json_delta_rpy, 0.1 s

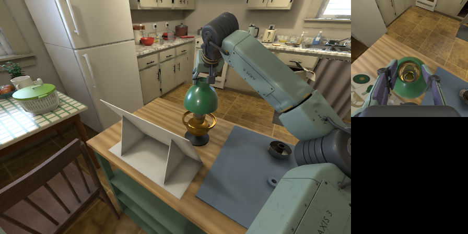R 814 227 1133, 59 31 -75, 46 -89 0, 57. Base. Head 29 35. Camera 233 42 1364, 72 39 -58, 48 -88 0

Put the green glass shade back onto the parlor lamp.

{"arm": {"position": {"x": -0.2, "y": 0.0, "z": -20.1}, "grip": 0.40}}
